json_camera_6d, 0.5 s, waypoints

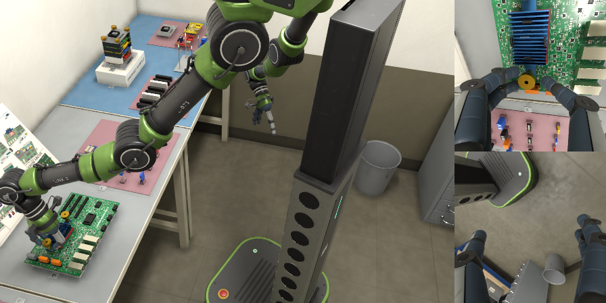R 165 -108 1838, 9 89 45, -43 -37 82, 126, tips 0 -75 146, 12 74 147, -12 74 147. L -524 265 1232, -18 67 72, 92 38 -12, 31, tips 0 25 146, 12 -23 146, -12 -23 146. Base. Camera 2000, 2 -72 -70
{"right": {"position": [0.165, -0.108, 1.838], "rotation": [-0.897, 0.268, -0.350, -0.432, -0.374, 0.821], "gripper": 0.126, "thumb": [0.000, -0.075, 0.146], "index": [0.012, 0.074, 0.147], "middle": [-0.012, 0.074, 0.147]}, "left": {"position": [-0.524, 0.265, 1.232], "rotation": [0.354, -0.643, 0.679, 0.918, 0.377, -0.122], "gripper": 0.031, "thumb": [0.000, 0.025, 0.146], "index": [0.012, -0.023, 0.146], "middle": [-0.012, -0.023, 0.146]}, "base": [0.000, 0.000, 0.000]}

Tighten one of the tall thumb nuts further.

{"right": {"position": [0.165, -0.108, 1.838], "rotation": [-0.897, 0.269, -0.350, -0.432, -0.373, 0.821], "gripper": 0.126, "thumb": [0.000, -0.075, 0.146], "index": [0.012, 0.074, 0.147], "middle": [-0.012, 0.074, 0.147]}, "left": {"position": [-0.525, 0.266, 1.232], "rotation": [0.461, -0.608, 0.646, 0.871, 0.449, -0.199], "gripper": 0.017, "thumb": [0.000, 0.016, 0.146], "index": [0.012, -0.017, 0.147], "middle": [-0.012, -0.019, 0.146]}, "base": [0.000, 0.000, 0.000]}
